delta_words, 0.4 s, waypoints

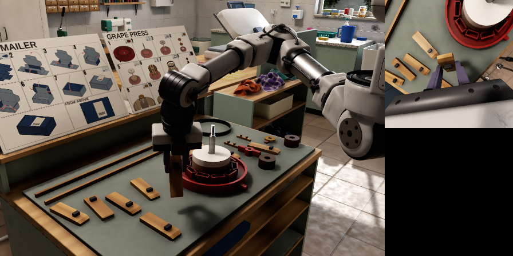R -34 410 758, -4 96 28, 99 0 16, 31. Base. Camera 1412, 1 37 93, 100 -2 0

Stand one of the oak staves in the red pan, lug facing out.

R right 51 up 18 away 55 tipaway 23 cw 24 tipright 1 close 31 B500500500
